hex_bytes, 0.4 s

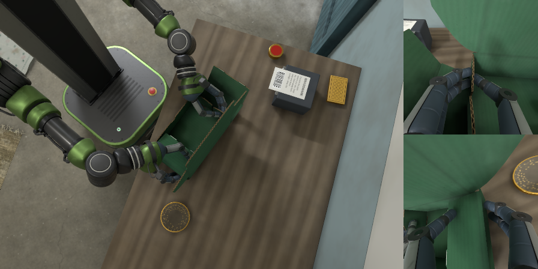R -69 863 86, 66 74 -14, -55 35 -76, 53, tips 0 -35 146, 12 31 147, -12 39 147. L 49 880 259, 70 44 -56, -62 -1 -78, 0, tips 0 9 144, 12 -5 146, -12 -5 146. Base. Camera 929, -1 98 21, 100 1 0

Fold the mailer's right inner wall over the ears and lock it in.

78C84E89062D7F6687A7D8008257F58007E27F48007C7800800800800800800800FFF800800800800800800800800800800800800
